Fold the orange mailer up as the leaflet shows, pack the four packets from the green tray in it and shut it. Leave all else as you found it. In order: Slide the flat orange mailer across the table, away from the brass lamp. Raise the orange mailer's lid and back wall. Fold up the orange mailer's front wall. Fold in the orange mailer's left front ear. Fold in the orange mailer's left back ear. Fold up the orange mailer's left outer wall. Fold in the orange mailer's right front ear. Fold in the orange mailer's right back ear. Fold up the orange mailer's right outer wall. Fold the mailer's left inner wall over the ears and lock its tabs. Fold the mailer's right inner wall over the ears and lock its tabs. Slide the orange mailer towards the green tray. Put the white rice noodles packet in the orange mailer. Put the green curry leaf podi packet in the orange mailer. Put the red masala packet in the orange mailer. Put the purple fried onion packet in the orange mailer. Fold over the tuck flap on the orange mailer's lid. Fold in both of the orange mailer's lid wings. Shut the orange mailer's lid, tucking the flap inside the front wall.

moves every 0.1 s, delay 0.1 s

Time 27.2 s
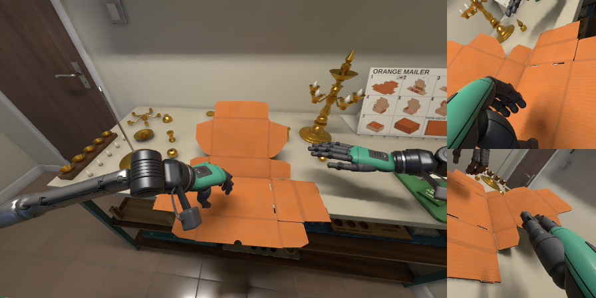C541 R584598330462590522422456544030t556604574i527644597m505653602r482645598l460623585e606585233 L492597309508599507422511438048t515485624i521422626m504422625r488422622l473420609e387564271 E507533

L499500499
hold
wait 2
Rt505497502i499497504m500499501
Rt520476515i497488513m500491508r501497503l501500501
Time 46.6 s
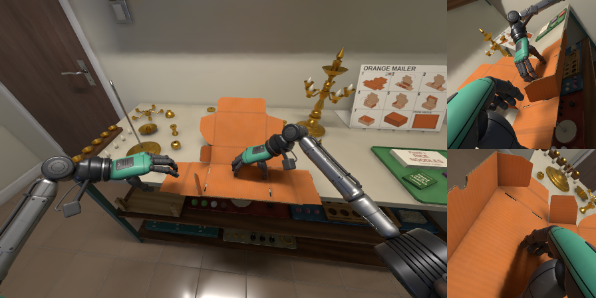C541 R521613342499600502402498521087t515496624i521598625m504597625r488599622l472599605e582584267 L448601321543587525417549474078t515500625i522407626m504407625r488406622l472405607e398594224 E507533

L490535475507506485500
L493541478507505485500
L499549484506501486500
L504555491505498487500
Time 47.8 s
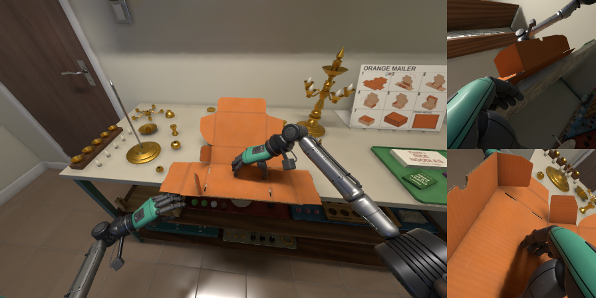C541 R521613342499600502402498521087t515496624i521598625m504597625r488599622l472599605e582584267 L454636323573553543448584485078t515500625i522407626m504407625r488406622l472405607e424607227 E507533

L500462504499508502500
L501462504497510504500m500499500
L502467505496512507500
L504473505496513510500m500498500e474490520
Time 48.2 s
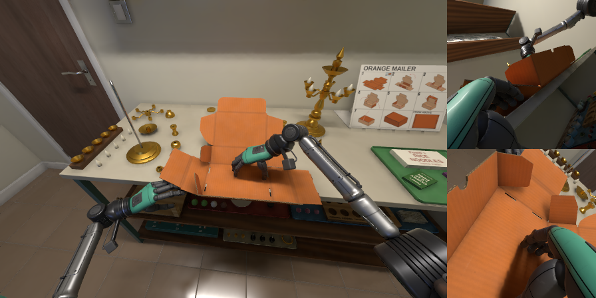C541 R521613342499600502402498521087t515496624i521598625m504597625r488599622l472599605e582584267 L455619325575559530441580491078t515500625i522407626m504408625r488406622l472405607e416605231 E507533

L505478505495513511500
L506481506495512512500
L508483508495511513500
L510484510496511513500
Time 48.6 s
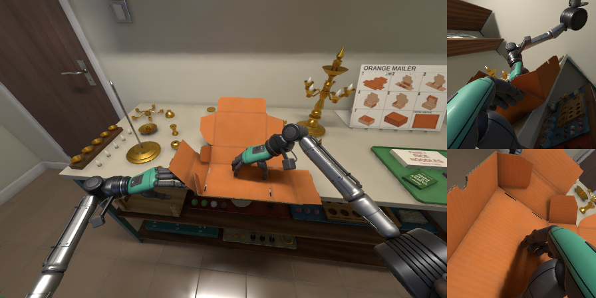C541 R521612342499600502402498521087t515496624i521598625m504597625r488599622l472599605e582584267 L456612326569571514428570497078t515500625i522407626m504408625r488406622l472405607e407600242 E507533

L511485512496510514500m500497500
L513486514496509515500
L518487516497508515500m499497500
L522488517498507515500
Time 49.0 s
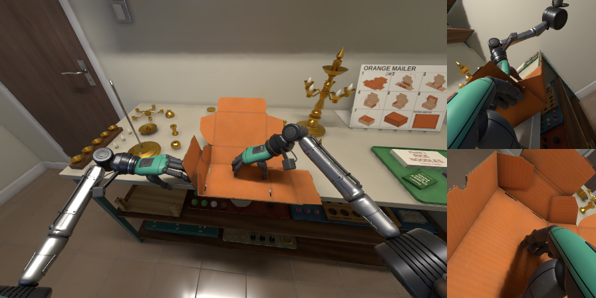C541 R521612342499600502402498521087t515496624i521598625m504597625r488599622l472599605e582584267 L461606330553585500415553505078t515500625i522407626m504407625r488406622l472405607e405593258 E507533

L527490513499504516500
L529492509501502516500
L520496505501500510500
L505499501
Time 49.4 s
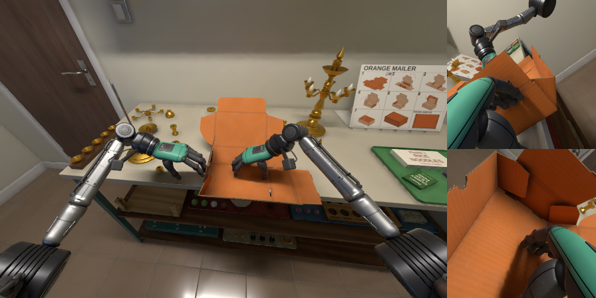C541 R521612342499600502402498521087t515496624i521598625m504597625r488599622l472599605e582584267 L471602335531595497406531510077t515500625i522408626m504408625r488406622l472405607e407589269 E507533

L484502490500498494500
L468504479501495488500i499498499m500496500
L464505469501492489500
L469504462501490492500
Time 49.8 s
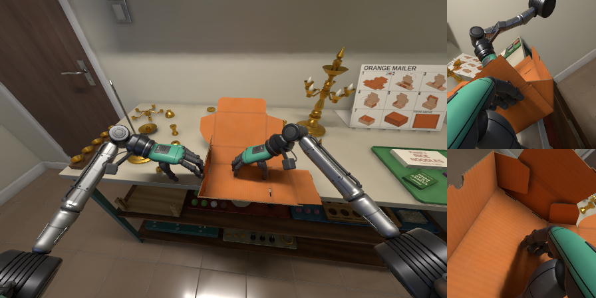C541 R521612342499600502402498521087t515495624i521598625m504597625r488599622l472599605e582584267 L461603327542591501409542504079t515500625i521406625m503405625r488406622l472405607e400592254 E507533

L475501458501488496500m501500499
L479495457500488501500i500501501
L488481465498490507500m500502500
L499468476496492512500
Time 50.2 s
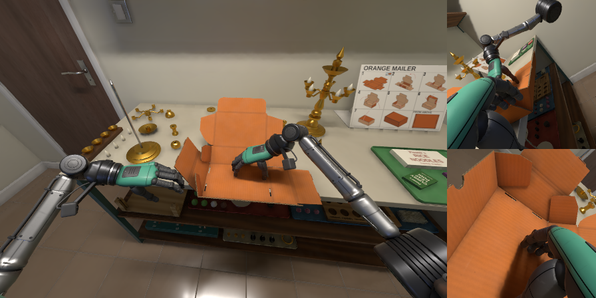C541 R521612342499600502402498521087t514496624i521598625m504597625r488599622l472599605e582584267 L453599310541591509410542489079t515500625i520407626m504405625r488406622l472405607e394591230 E507533

L509459491495494515500
R502510499 L517459503495497516500m500501500
R502503499 L523469514496501513500e475460555
R502494500 L525481522497503510500e487464556
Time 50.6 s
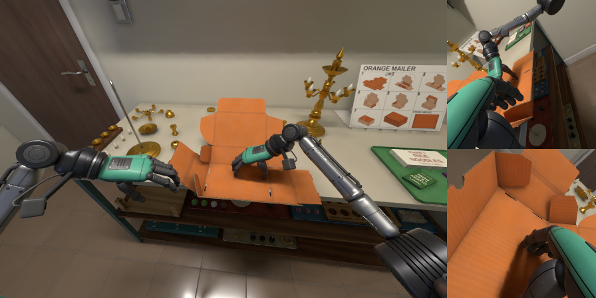C541 R521612342499600502402498521087t514496624i521598625m504597625r488599622l472599605e582584267 L457585308521598505404522482078t515500625i520407626m504406625r488406622l472405607e384578244 E507533

R501486500t501500500 L525486527498503509500e509484558
R500477500t500499500 L528488530498504508500e529501561
R501475499 L531490532499505508500e538503560
R501482500 L523493523500504506500e528499540
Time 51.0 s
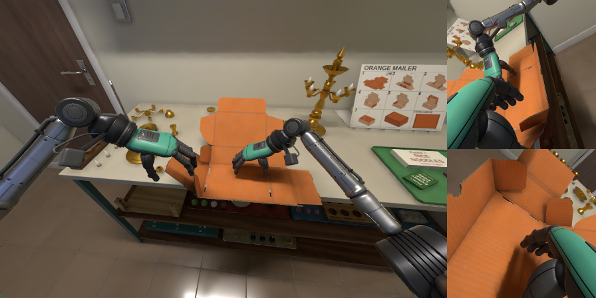C541 R521606341499600501402499521087t515496625i521598625m504598626r488599622l472599605e583581268 L468579319507600500401507487078t515500625i520407626m504406625r488406622l472405607e393574270 E507533

L511497509e512498515
hold
hold
hold
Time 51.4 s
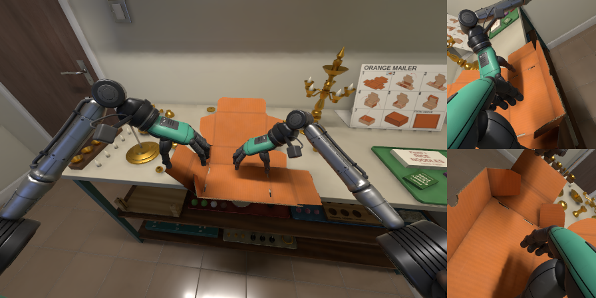C541 R521603341499600501402499521088t515495625i521598625m504598626r488599622l472599605e582581269 L472578324503600500401503489078t515500625i520407626m504406625r488406622l472405607e396574274 E507533

hold
hold
hold
R500500500
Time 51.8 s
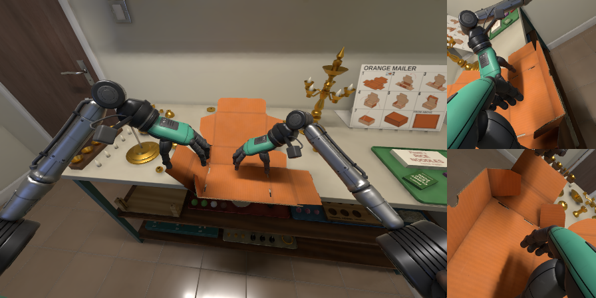C541 R521603342499600500402499521088t515495625i521598625m504598626r488599622l472599605e582581269 L472578324504600501401504489078t515500625i520407626m504406625r488406622l472405607e396574274 E507533

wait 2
R512485495499505497500t500504500i500495500m500496500r500495500l500498501 L516506510500498501500t500498500i501501499m500502500r500502500l500501501
R524472489498510495500t500509500i500490500m500491500r500490500l501494503 L532513521500495501500t500494500i500501500
R535475484499510496500t500511500i500488500m500489500r500488500l501492503 L539515525499493501500t500499500i500499500r500501500
R541485480499508498500t500510500i500488500m500489500r500488500l501491503 L539516525500493501500i500501500
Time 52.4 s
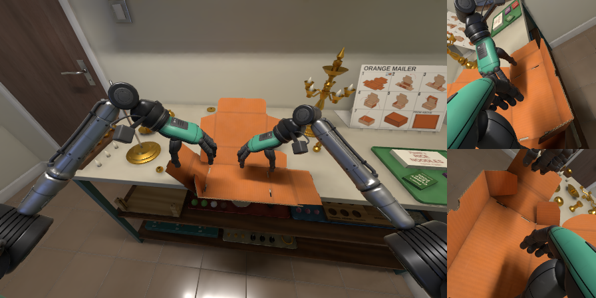C541 R528596338504600499405504530075t515501625i521591625m504592626r488592622l472595607e590579266 L480582329503600500401503485074t515497625i521408626m504408625r488408622l472406608e405576280 E507533

R542490477499507498500t500510500i500489500m500488500r500488500l500491502 L536520523501494501500t500502500i500501500
R539493474498507498500t500510500i500495500m500495500r500495500l500492501 L530526519501495501500
R530501468498508498500t500502500i500496500m500495500r500495500 L517536512
R520510461498510497500t500502500m500497500l500496500 L506544505
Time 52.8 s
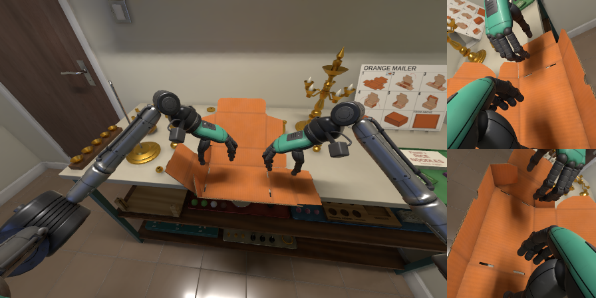C541 R547592326507600497410507543051t515514625i521579625m504581626r488580622l473583609e602578253 L494594339500600500403500477075t515498625i521408626m504408625r488408622l472406607e414579284 E507533

R511517456498510497500t500498500i500499500m500499500l500497500 L501547500
R506520457497510497500t500508499i500496499m500498499 L500544499500499499500
R501524466498512498500t500501500i501500500 L500536500
R497527478499514500500t500505500i500497500m500498500 L500526500
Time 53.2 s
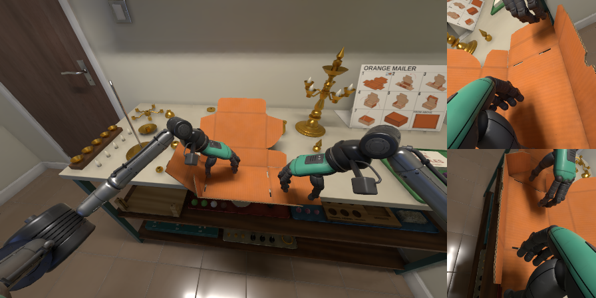C541 R550600310510599494417512555046t515516624i521576625m504578625r488578622l473580609e610579235 L495611339501600500403501476075t515498625i521409626m504408625r488408622l472406607e414585279 E507533

R492522495500515501500t500499500i500502500m500500501 L499515500
R488513509502516502500i500501500
R486504515502517502500 L499508500500500500500
R487497516502517502500 Lt500499500
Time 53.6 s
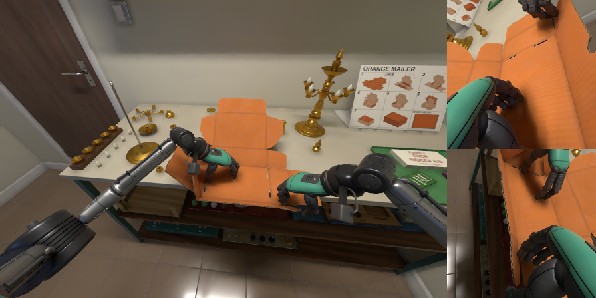C541 R546607310506600494435508575047t515516624i521578625m504578626r488578622l473580609e608583232 L495615340500600501403500476076t515499624i521409626m504408625r488408622l472406607e414585279 E507533

R491489524500515500500m500500499 Lt500498500
R494484533499513499500
R490483534500513499500t500501500 Lm500500501
R485486530502514500500 L498507500
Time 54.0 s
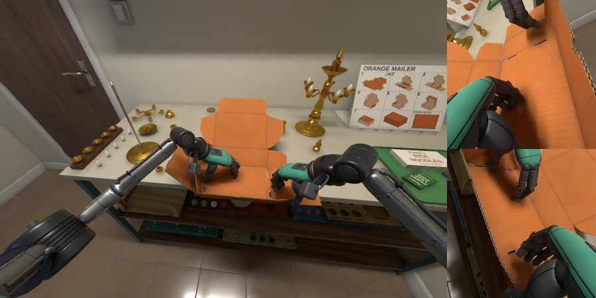C541 R543603320504600492450509586048t515514624i521578625m504578625r488578622l473580609e601585245 L495615340500600501403501476076t515500624i521409626m504408625r488408622l472406607e414585279 E507533

R480491523505515502500 Lt500497501m500499501
R478497517507515502500t500503500
R477502510507514502500t501503500 Lt500497501
R478506506508513502500t501504500
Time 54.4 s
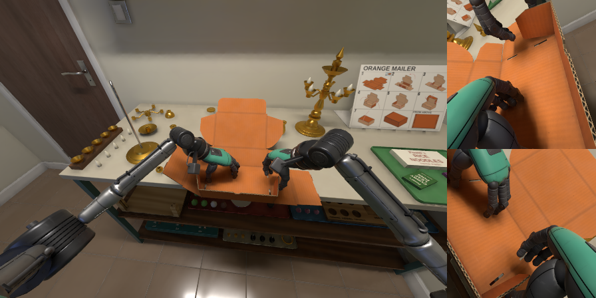C541 R534600329501600499471501596049t514514624i521578625m504578625r488578622l473580609e593589251 L495615340501600501403501476076t515499624i521409626m504408625r488408622l472406607e414585279 E507533

R478511501508513501500t502504500 Lt500497500
R480512497508512501500 Lt500496500m500501500
R487509497505508501500t503502499 Lt500492500i500503500m500502500
R497502499501502500500t502500500 Lt500489501i500505500m500503500
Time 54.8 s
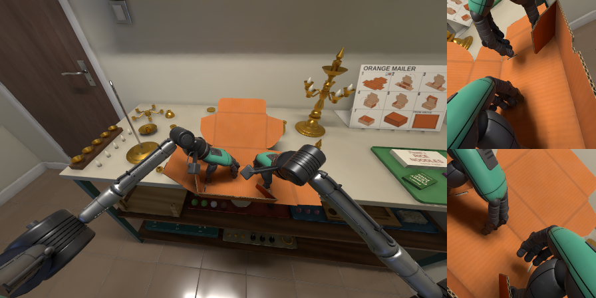C541 R526603330499599510489490599045t514518624i521578625m504578625r488578622l473580609e587594249 L495615339501600501403501476075t515499624i521409626m504408625r488408622l472406607e414585279 E507533

R511490501498494499500t502499500 Lt500491501i500503500
R524480502496487499500 Lt500493500i500501500m500502500
R530480499494484499500t501498500 Lt500496500i500499500
R533484499492485500500t500498500 Lt500497500
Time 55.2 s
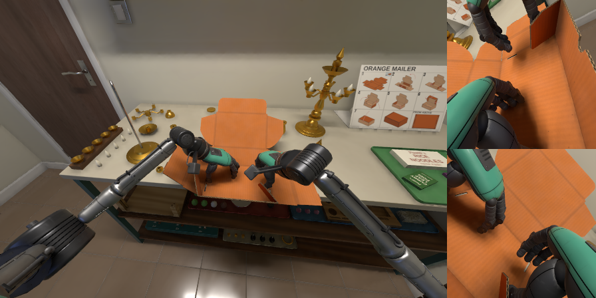C541 R532598329499600506477494597045t516518624i521578625m504578625r488578622l473580609e594589249 L495615339500600501403500476072t515498624i521412626m504409625r488408622l472406607e414585279 E507533

R536490510490491502500t499498500 Lt500497500i500498500
R539496524489497505500 Lt500498500
R538500533488502506500
R536502536488504506500 Lt500499501m500500501
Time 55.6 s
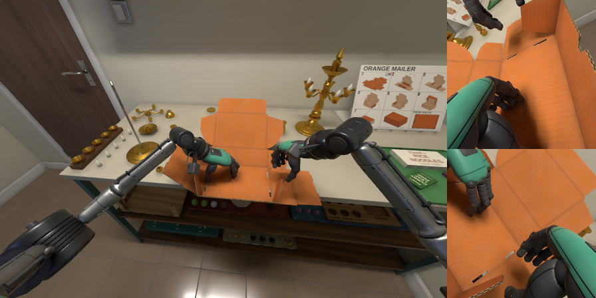C541 R548595334494599491466506594047t515516624i521578625m504578625r488578622l473580609e598583253 L495615340501600501403501476073t515498624i521412626m504409625r488408622l472406607e414585279 E507533

R535503537488505506500 Li500497500
R535505537488506507500
R531510535488507507500 Lm500499500
R524517532488507507500
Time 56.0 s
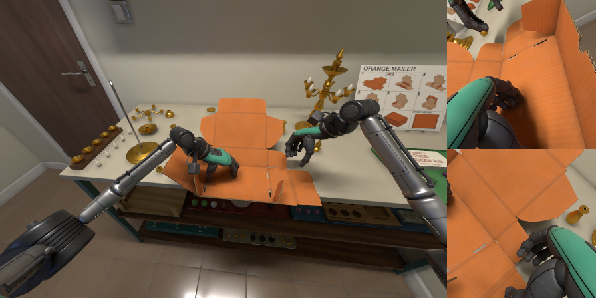C541 R562596349482595474472521594047t515516624i521578625m504578625r488578622l473580609e594576265 L495615340500600501403501476074t515499625i521409626m504410625r488408622l472406607e414585279 E507533

R514526526488507508500 Lt500496500i500501500
R505531519489507507500 Lt500495500
R488523509494504504500
R474508500 Lt500496500
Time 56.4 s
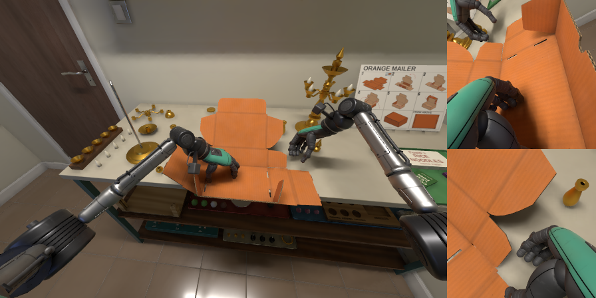C541 R566606358468586460477534591047t515516624i521578625m504578625r488578622l473580609e586572273 L495615339500600501403500476074t515499624i521409626m504410625r488408622l472406607e414585278 E507533

R477494487502498498500 Lt500497500
R487484477505495497500
R491484476509493496500 Lt499498501
R489488479511492494500 Li500499500
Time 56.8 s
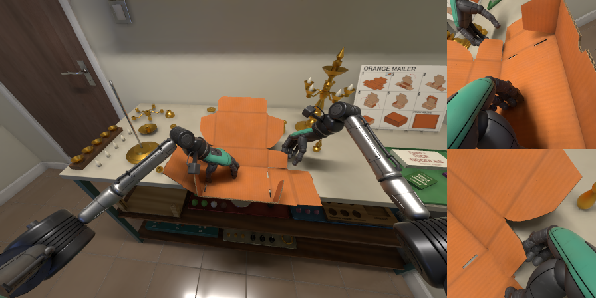C541 R558602352473589464474530592047t515516624i521579625m504578625r488578622l473580609e590578266 L495615339500600501403501476074t516499624i521409626m504410625r488408622l472406607e414585278 E507533

R486491482512492494500i500499500 Li500499500
R485493485513492495500 Lt500498500
R484496487514492495500i501498500
R483498489514493495500 Lt500496500i500501500
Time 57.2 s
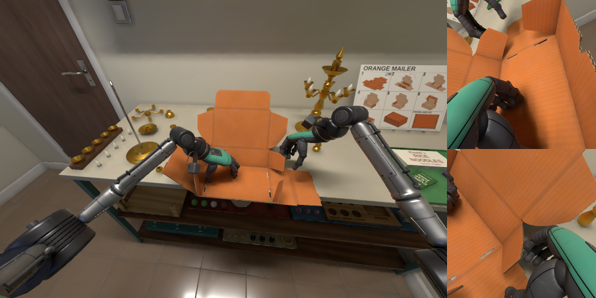C541 R553599345485597480465514593047t515516624i520578625m504578625r488578622l473580609e594583258 L495615339500600501403500476074t515499624i521409626m504410625r488408622l472406607e414585279 E507533

R481500492514496495500
R480502495515498495500 Lt500497500
R475505498515501496500
R471508502513504497500 Lt500498500
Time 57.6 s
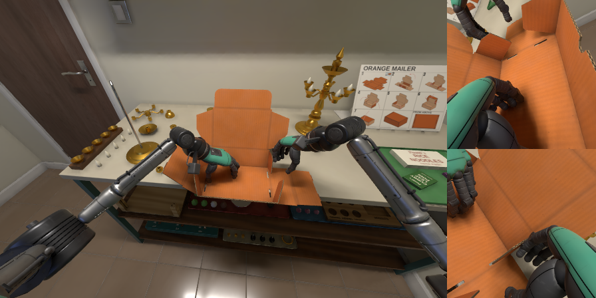C541 R544600342494600504462494592046t515516624i521576625m504578625r488578622l473580609e595587251 L495615340500600501403501476074t515499624i521409626m504410625r488408622l472406607e414585279 E507533

R470511508509508499500i500501500
R473513512505510500500 Li501500500
R483509510
R496502504i500502500
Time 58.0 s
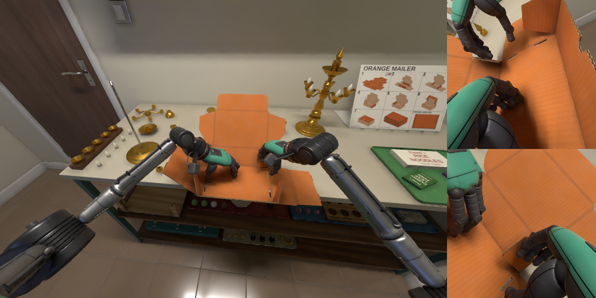C541 R534604346496599513472486595046t515516624i521576625m504578625r488578622l473580609e588592252 L495615339501600501403501476074t515499624i521409626m504410625r488408622l472406607e414585279 E507533

R511492499503496501500 Lt500499501
R523485497506491503500 Li499500500
R527485498507488503500i500501501
R528488499507487503500
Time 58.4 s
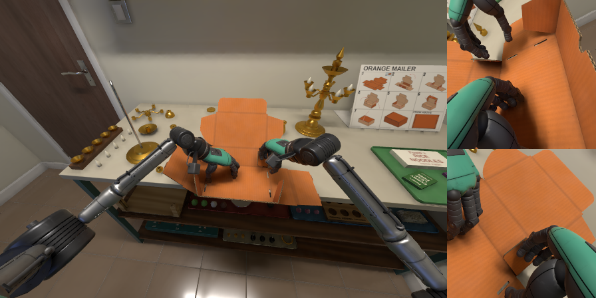C541 R541599345492598520462478590047t515516624i521578625m504578625r488578622l473580609e595589247 L495615340500600501403500476074t515499624i521409626m504410625r488408622l472406607e414585279 E507533

R528492500506487504500
R527494501505489504500i500499499
R517497501503493502500
R506499501 Lt500498500
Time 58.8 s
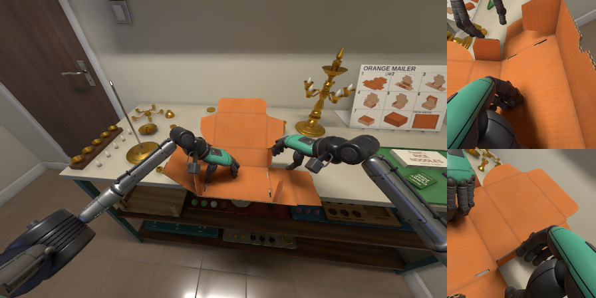C541 R550596345484595526450469581046t515516624i521577625m504578625r488578622l473580609e603585241 L495615340500600501403500476074t515499625i521409626m504410625r488408622l472406607e414585279 E507533

R500501501500500500500
hold
R501500498500499500500t500497500i500504500m500503500r500503500l500503500
R509498481501493500500t500491500i500510500m500509500r500509500l500509500
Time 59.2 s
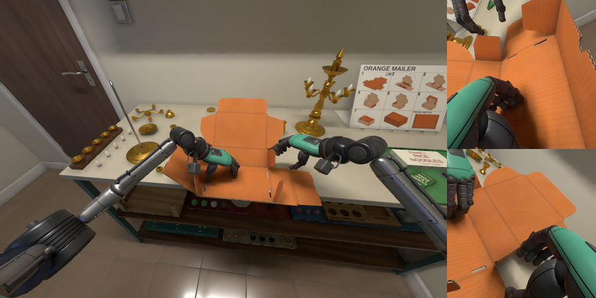C541 R551596345484595526449469581046t515516624i521577625m504578625r488578622l473580609e603585241 L495615339500600501403500476074t515499624i521409626m504410625r488408622l472406607e414585279 E507533

R517496463502486500500t500486500i500514500m500514500r500514500l500510499
R520496454503483499500t500487500i500512500m500512500r500513500l500508498
R520496453503482499500l500506498e521482457
R518499454504483501500e511488455 Lt500499500
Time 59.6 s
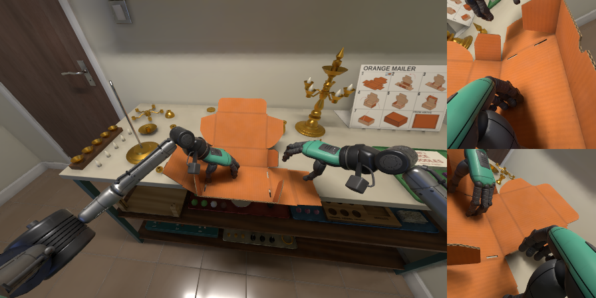C541 R557594329480594527434467567074t515502624i521592625m504592625r488593622l473589609e613578224 L495615340500600501403500476074t515499624i520409626m504410625r488408622l472406607e414585279 E507533

R516504456505484503500e500499454
R513513460507486507500
R510523464509490510500
R508527467510492512500
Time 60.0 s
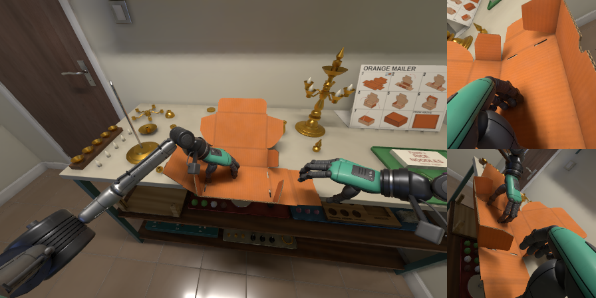C541 R563597311467589531424455548078t515500624i521593625m504593625r488594622l472595607e607582203 L495615340500600501403501476075t515499624i520409626m504410625r488408622l472406607e414585279 E507533

R507530470510493512500
R505535473510495513500
R502541476510496513500
R498549484509499512500
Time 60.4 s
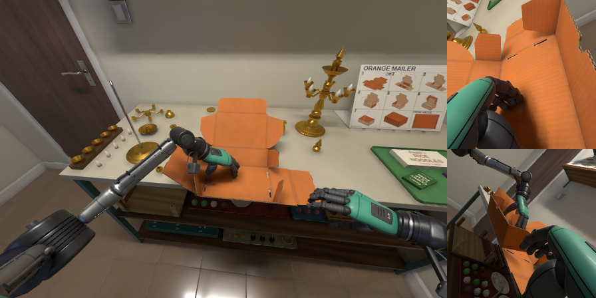C541 R565612297447573543432433531078t515500624i521593625m504593625r488594622l472595607e591592191 L495615339500600501403501476075t515499624i520409626m504410625r488408622l472406607e414585279 E507533

R493555492507502512500
R490557496506503512500
R490553500505504511500
R492532515503505507500e486513519
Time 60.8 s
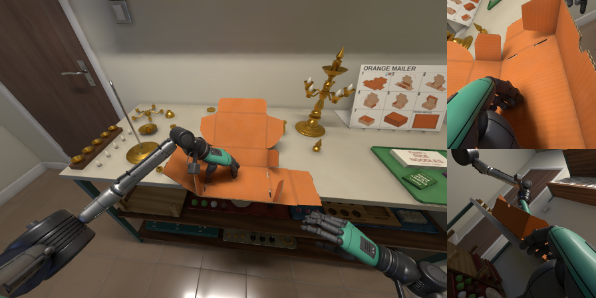C541 R562632295438559552445420525078t515500624i521593625m504593625r488594622l472595607e577601195 L495615339500600501403501476075t515499624i520409626m504410625r488408622l472406607e414585279 E507533

R493510531502505503500
R495499538501504501500
R495495536500504501500
R498483524500500500500
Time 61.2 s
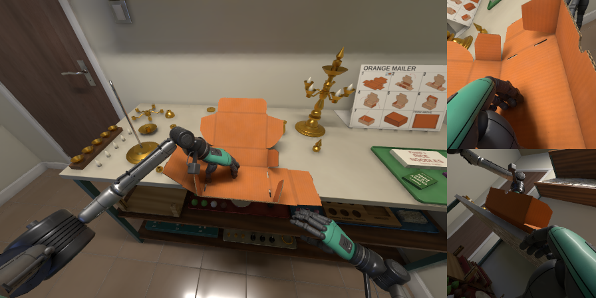C541 R560637308438553558452416526078t515500624i521593625m504593625r488594622l472595607e575605205 L495615339500600501403501476075t515499624i520409626m504410625r488408622l472406607e414585278 E507533

R500469510500496500500
R501462504498492498500
R500462503497490497500e526490506
R499466505495488495500m499502500
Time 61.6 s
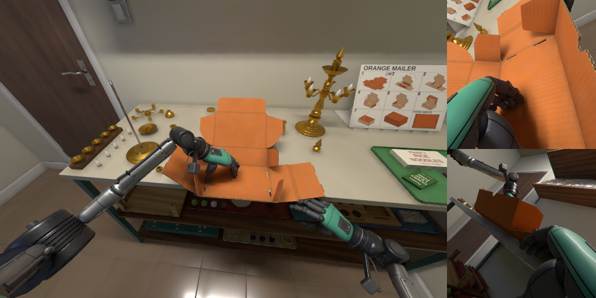C541 R559624312435555552449418524077t515500624i521593625m504592625r488594622l472595607e583602207 L495614340501600501403501476075t516499624i520409626m504410625r488408622l472406607e414585279 E507533

R498473506494487492500
R497477507493487490500m499503500
R495480507493488490500
R494483509493489489500m500503500
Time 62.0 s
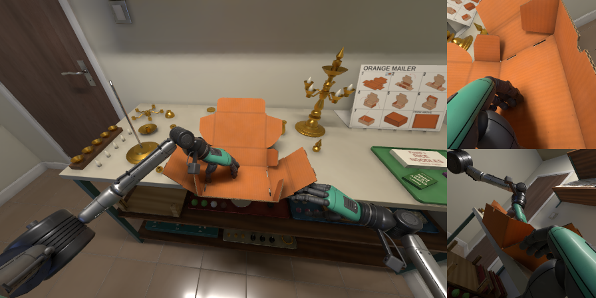C541 R558613314434568533435427520077t515500624i521593625m504592625r488594622l472595607e594597216 L495615340500600501403501476075t515499624i520409626m504410625r488408622l472406607e414585278 E507533

R493485512493489488500
R492485514493490487500m500503500
R490486516493491487500m500503500
R486487519494492486500
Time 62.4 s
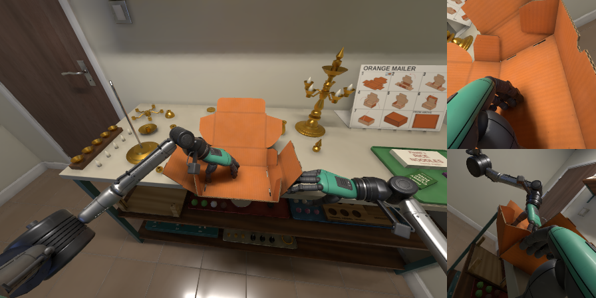C541 R555606319446583514418444514078t515500624i521593625m504593625r488594622l472595607e601590230 L495615340500600501403501476075t515499624i520409626m504410625r488408622l472406607e414585279 E507533

R482488520494493485500m500503500
R477489518495495484500
R474492515497498484500
R482496509499500490500
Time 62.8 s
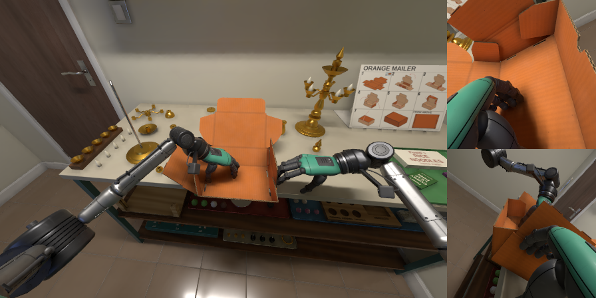C541 R548602325464593504408463511078t515500624i521593625m505593626r488594622l472595607e600585246 L495615340500600501403501476075t516499624i520409626m504410625r488408622l472406607e414585278 E507533

hold
R498500501
R499500501501500500500i500502500
Ri500503500m499505499
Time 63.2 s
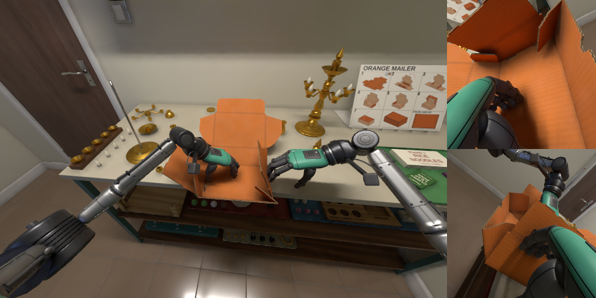C541 R545601326469595504406469511077t515500624i521592625m505592625r488594622l472595607e600585247 L495615340500600501403501476075t515499624i520409626m504410625r488408622l472406607e413585278 E507533

R498501501500500500500
R501501498500500501500t500504500i499498500m499499500r500498500l500497501
R516503487501501507500t500509500i500491500m500492500r500492500l500492502
R531504474503503512500t500513500i500488500m500488500r500488500l500488502
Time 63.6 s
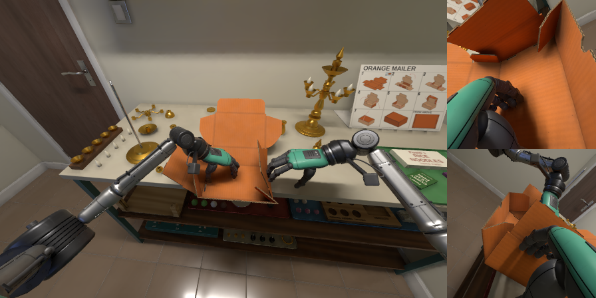C541 R546601325468595504406468511074t515502624i521591625m503592625r488593622l473592608e601585244 L495615339501600501403501476075t516499624i521409626m504410625r488408622l472406607e414585278 E507533

R531504462504507511500t500512500i500489500m501488500r500488500l500491500
R524503455503511507500t500505500i500499500m500499500l500497499
R516498451501512503500t501514499i500494500m500498500r500495500l500499499
R511491452499512499500t501525495i500488498m500494499
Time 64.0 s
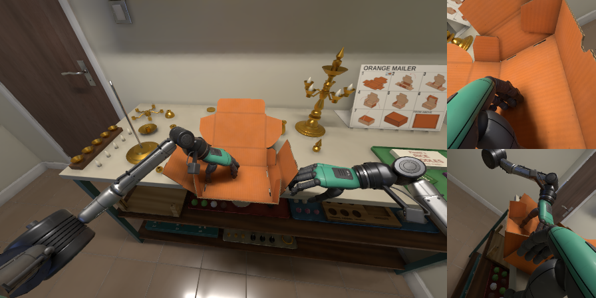C541 R558602306457589515414455522050t515515624i521580626m504582625r488580622l473582609e608585216 L495615340501600501403501476075t515499624i520409626m504410625r488408622l472406607e414585279 E507533

R502476464496510493500t502530492i499483497m500490498
R493463481493507487500t499492501i500503500m500498500
R485458498492504485500m500502501
R480460510493501486500e534446540
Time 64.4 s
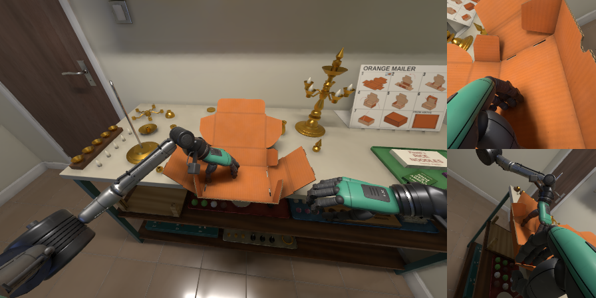C541 R556589297474596512411471535036t515525623i521575625m504576625r488578622l473581609e615573209 L495615340500600501403501476075t515499624i520409626m504410625r488408622l472406607e414585279 E507533

R480472515494499490500e526450543
R483486517496498494500e509478539
R484493520498497496500e495505539
R481494521499496496500e488516542
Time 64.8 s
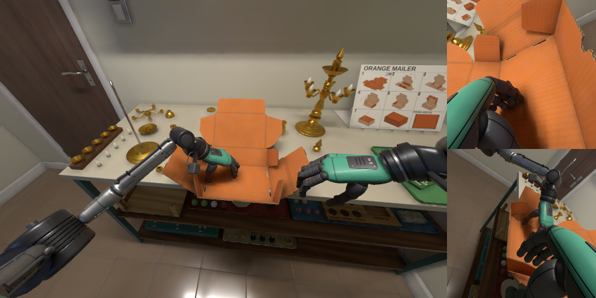C541 R550581302485599505408484535046t515517624i521578625m504577625r488578622l473581609e621562228 L495614339500600501403501476075t515499624i521409626m504410625r488408622l472406607e414585279 E507533

R476494527499495495500
R469494536499493494500
R468494544500491493500
R475498548503490493500
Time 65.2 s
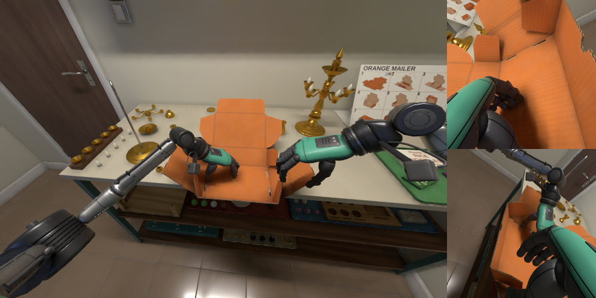C541 R539578315493600502404493527046t515516624i521578625m504577625r488578622l473581609e608569254 L495615340500600501403501476075t515499624i520409626m504410625r488408622l472406607e414585279 E507533

R484503551506491494500
R491506552508492496500
R499508549507492498500
R510511545504491499500
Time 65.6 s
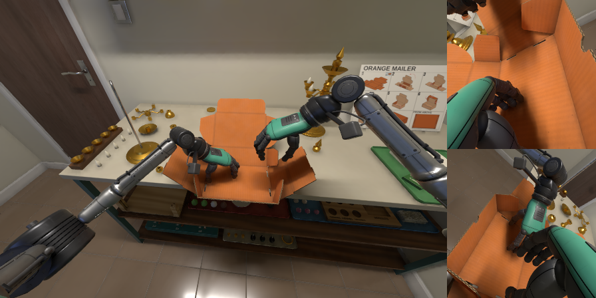C541 R533580339501600510401500512046t515516624i521578625m504577625r488578622l473581609e596567270 L495615339500600501403501476075t515499624i521409626m504410625r488408622l472406607e414585278 E507533

R520514541500492499500
R525515537497492500500
R523512529497494501500
R512506515
